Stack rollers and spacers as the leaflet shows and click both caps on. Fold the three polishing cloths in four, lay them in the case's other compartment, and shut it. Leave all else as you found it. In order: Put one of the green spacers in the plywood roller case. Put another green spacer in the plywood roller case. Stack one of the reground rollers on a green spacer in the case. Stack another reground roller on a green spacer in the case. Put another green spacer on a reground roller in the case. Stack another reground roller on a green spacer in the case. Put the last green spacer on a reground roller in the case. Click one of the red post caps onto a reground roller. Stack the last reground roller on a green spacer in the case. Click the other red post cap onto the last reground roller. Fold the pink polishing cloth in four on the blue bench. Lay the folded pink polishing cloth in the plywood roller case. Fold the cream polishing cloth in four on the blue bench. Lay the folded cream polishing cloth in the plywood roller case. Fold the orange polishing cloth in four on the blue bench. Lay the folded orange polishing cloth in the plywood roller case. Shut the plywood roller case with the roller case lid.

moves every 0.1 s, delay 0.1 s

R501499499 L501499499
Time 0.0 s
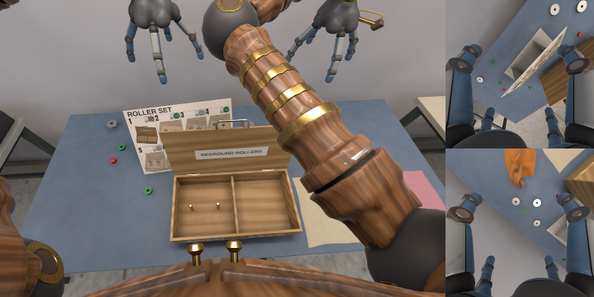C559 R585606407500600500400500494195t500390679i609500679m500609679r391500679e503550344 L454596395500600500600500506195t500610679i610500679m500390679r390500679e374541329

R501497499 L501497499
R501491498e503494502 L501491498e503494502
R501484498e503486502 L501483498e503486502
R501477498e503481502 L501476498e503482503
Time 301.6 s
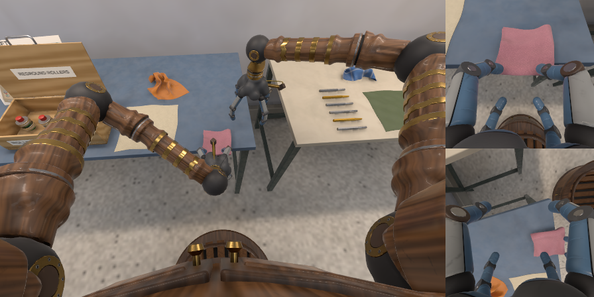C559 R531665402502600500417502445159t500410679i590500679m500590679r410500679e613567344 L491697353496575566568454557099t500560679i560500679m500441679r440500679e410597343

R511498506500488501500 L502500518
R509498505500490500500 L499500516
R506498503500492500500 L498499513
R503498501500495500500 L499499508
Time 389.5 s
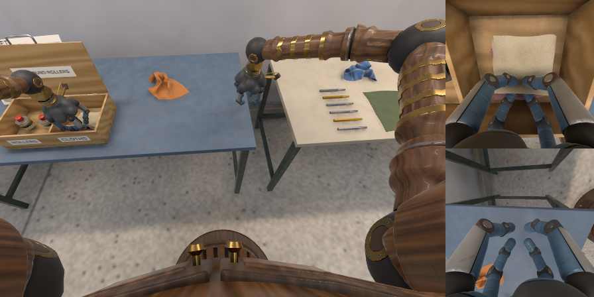C559 R529669422499598521433515427035t500472679i527500679m500527679r473500679e608563348 L330685395500599512567491574026t500524679i522500678m500477678r478500678e340566294

L501496499t500502500i503500501m500498500r498500500
L501495499t500506500i506501500m500494500r494500500
L501495499t500503500i502501500m500498500r497500500
L502493499t500508500i507501500m500492500r492500500
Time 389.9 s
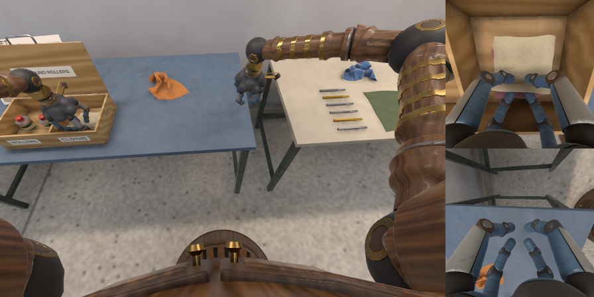C559 R529669422499598521433515427035t500472679i527500679m500527679r473500679e608563348 L330684395500599512567491574039t500529679i529500679m500471679r471500679e340565294

L502492499t500502500i502500500m500498500r498500500
L501490499t500506500i507500500m500493500r493500500
L501487498t500505500i506500500m500494500r494500500
L501483498m500495500
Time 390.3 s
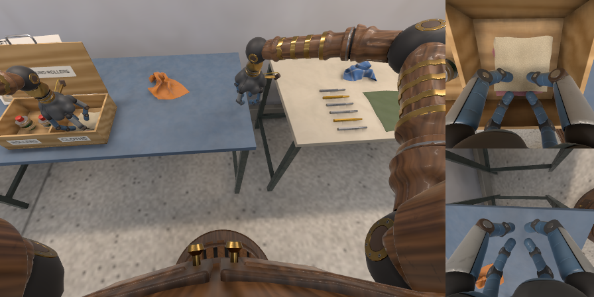C559 R529669422499598521433515427035t500472679i527500679m500527679r473500679e608563348 L330680395500599512567491574050t500535679i535500679m500465679r465500679e339563293

L501480497
L501476496
L501472495
L502469495
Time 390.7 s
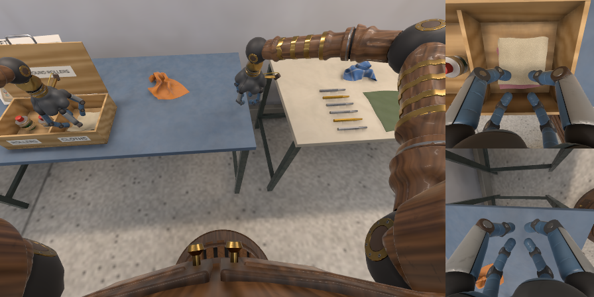C559 R529669422499598521433515427035t500472679i527500679m500527679r473500679e608563348 L330671394499599512567491574057t500539679i539500679m500462679r461500679e338557291

L501467497
L501470498
L501476499
L501486500
